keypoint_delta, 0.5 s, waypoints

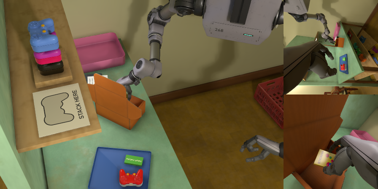R -98 1250 1172, -6 96 -26, -96 2 28, 34, tips 15 12 124, 23 76 125, 5 45 63, -12 43 55, -28 40 51. L 420 1122 750, -72 67 -15, 43 27 -86, 17, tips 15 -24 124, 22 -68 126, 5 -43 74, -11 -40 66, -27 -37 60. Base. Camera 1382, 0 72 69, 100 -1 0

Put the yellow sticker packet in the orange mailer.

R494551498486502507516502499t501509500i499491498r500500500l500500500 L500500500499499504503501497t500500500i500500500m500500501r500499500l500500501 B500500500
